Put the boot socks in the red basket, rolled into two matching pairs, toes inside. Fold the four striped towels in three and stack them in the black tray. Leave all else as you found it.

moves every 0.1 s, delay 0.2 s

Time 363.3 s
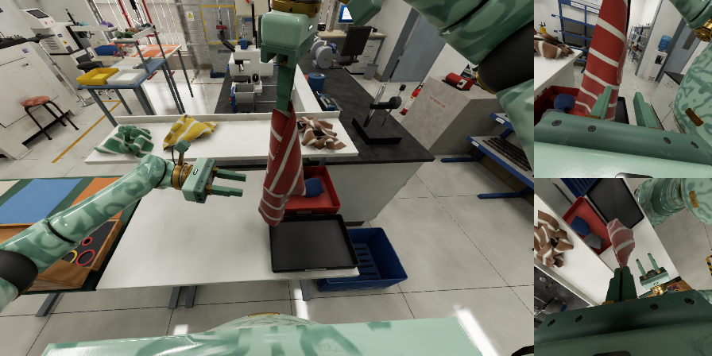C547 R509541327495600505465503406002e575514303 L487588318599512491490500400039e389584265 E497548

R500500500501487499500e500497499 L507501501500503499500e510506505
R500499499501490500500 L504500500500502499500e510508502
R500499498500494500500 L503500500500501499500e508507500
L502500500e504504501
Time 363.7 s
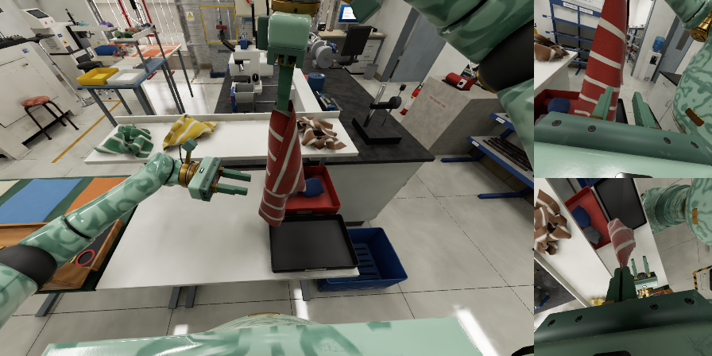C547 R509541327495600505483504402002e574514303 L490588319598510485485500401035e393586268 E497548

R500500500500499500500
hold
hold
hold
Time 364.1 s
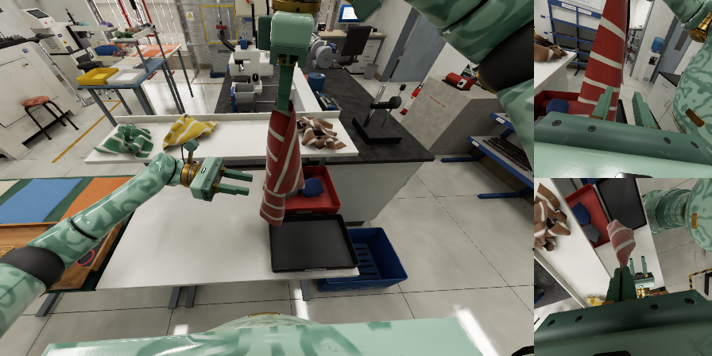C547 R509541326495600505487504401002e575514303 L491588319598509485485500401035e395588268 E497548

hold
hold
hold
hold
hold
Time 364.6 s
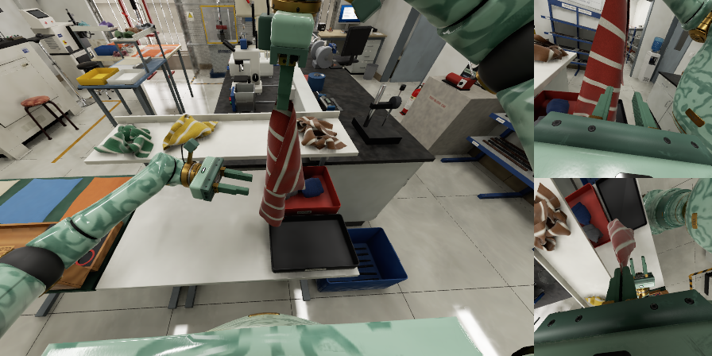C547 R509541326495600505487504401002e575514303 L491588319598509485485500401035e395588268 E497548

hold
hold
hold
hold
hold
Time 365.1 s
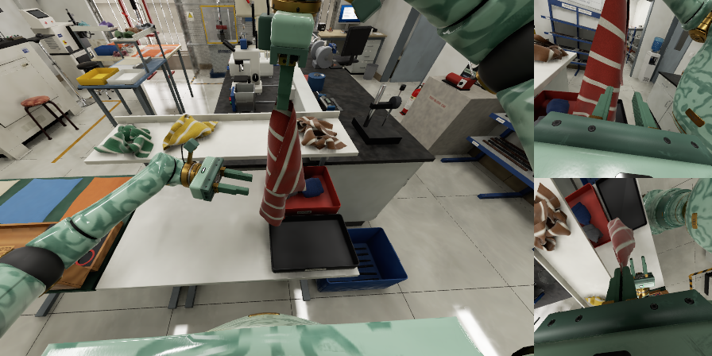C547 R509541326495600505487504401002e575514303 L491588319598509485485500401035e395588268 E497548

hold
hold
hold
hold
